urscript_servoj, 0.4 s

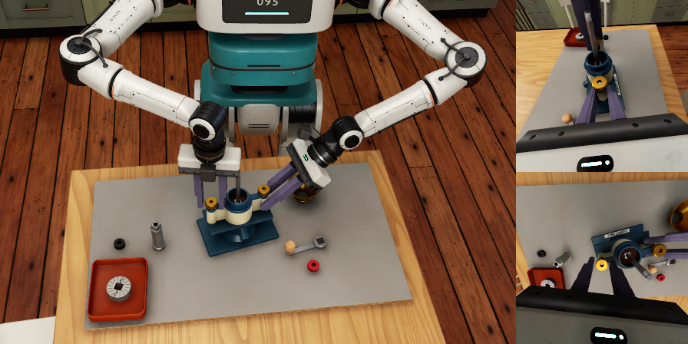R joints 87 33 -96 98 -93 83 71, 464 -132 149, 0 0 -100, 10 100 0, 37. L joints 78 43 -112 112 -118 18 9, 425 -7 105, 22 -72 -66, -96 -29 0, 22. Torso joints 385. Base. Camera 1342 -95 1254, -66 5 -75, 4 100 3
servoj([1.5235, 0.5740, -1.6710, 1.7067, -1.6284, 1.4544, 1.2375]) # right
rq_move(181) # right
servoj([1.3624, 0.7445, -1.9530, 1.9615, -2.0588, 0.3145, 0.1495]) # left
rq_move(210) # left
set_torso([0.385])
set_base([0.000, 0.000, 0.0000])

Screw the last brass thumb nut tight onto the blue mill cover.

servoj([1.5238, 0.5757, -1.6719, 1.7079, -1.6305, 1.4520, 0.3587]) # right
servoj([1.3606, 0.7458, -1.9514, 1.9604, -2.0582, 0.3127, 0.1526]) # left
rq_move(255) # left
set_base([0.000, 0.000, 0.0002])
